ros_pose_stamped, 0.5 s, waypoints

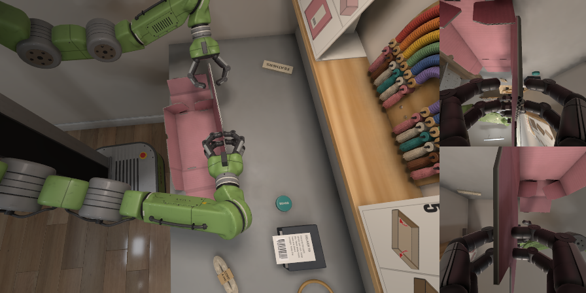R 624 -111 197, 6 95 -32, -100 4 -5, 0, tips 18 -10 128, 18 6 124, -18 6 127, -18 -10 127. L 614 69 185, 6 -77 -64, 100 5 3, 34, tips 19 25 131, 18 -25 131, -18 -25 130, -18 25 131. Base. Camera 595 -368 799, 3 35 -94, 99 -14 -2
right_pose: {position: {x: 0.6236, y: -0.1107, z: 0.1965}, orientation: {x: -0.574, y: 0.576, z: 0.387, w: 0.435}}
right_gripper: {position: 0.0000}
right_thumb: {thumb_x: 0.0179, thumb_y: -0.0095, thumb_z: 0.1281}
right_index: {index_x: 0.0184, index_y: 0.0058, index_z: 0.1244}
right_middle: {middle_x: -0.0184, middle_y: 0.0059, middle_z: 0.1270}
right_ring: {ring_x: -0.0184, ring_y: -0.0096, ring_z: 0.1267}
left_pose: {position: {x: 0.6136, y: 0.0691, z: 0.1855}, orientation: {x: 0.629, y: 0.652, z: -0.280, w: 0.318}}
left_gripper: {position: 0.0340}
left_thumb: {thumb_x: 0.0187, thumb_y: 0.0247, thumb_z: 0.1307}
left_index: {index_x: 0.0184, index_y: -0.0253, index_z: 0.1306}
left_middle: {middle_x: -0.0184, middle_y: -0.0249, middle_z: 0.1305}
left_ring: {ring_x: -0.0184, ring_y: 0.0253, ring_z: 0.1306}
base: {forward: 0.0000, left: 0.0000, turn_left: 0.000}

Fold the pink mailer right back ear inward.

right_pose: {position: {x: 0.6239, y: -0.1107, z: 0.1956}, orientation: {x: -0.575, y: 0.576, z: 0.386, w: 0.436}}
right_thumb: {thumb_x: 0.0181, thumb_y: -0.0027, thumb_z: 0.1233}
right_index: {index_x: 0.0184, index_y: -0.0063, index_z: 0.1157}
right_middle: {middle_x: -0.0184, middle_y: -0.0021, middle_z: 0.1243}
right_ring: {ring_x: -0.0184, ring_y: 0.0064, ring_z: 0.1138}
left_pose: {position: {x: 0.6138, y: 0.0693, z: 0.1856}, orientation: {x: 0.629, y: 0.652, z: -0.280, w: 0.318}}
left_gripper: {position: 0.0196}
left_thumb: {thumb_x: 0.0187, thumb_y: 0.0198, thumb_z: 0.1307}
left_index: {index_x: 0.0184, index_y: -0.0157, index_z: 0.1305}
left_middle: {middle_x: -0.0184, middle_y: -0.0154, middle_z: 0.1305}
left_ring: {ring_x: -0.0184, ring_y: 0.0157, ring_z: 0.1306}
base: {forward: 0.0001, left: 0.0000, turn_left: 0.000}
